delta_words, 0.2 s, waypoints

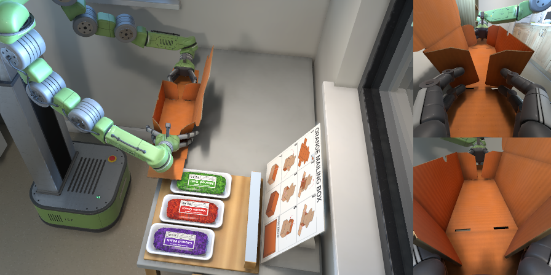R -121 1281 1153, 12 44 89, 99 0 -13, 126, tips 19 -100 127, 18 100 130, -18 77 144, -18 -78 143. L -96 1273 1407, -11 24 -96, -99 0 11, 64, tips 18 40 146, 18 -40 147, -18 -40 147, -18 40 147. Base. Camera 2104, 1 75 66, 100 -1 0

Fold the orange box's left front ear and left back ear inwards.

R right 13 near 1 tipaway 0t500499500i500501499m500489504r500510504 L right 13 near 1 tipaway 0 open 1t500500500i500500499m500500500r500500500 B489500500
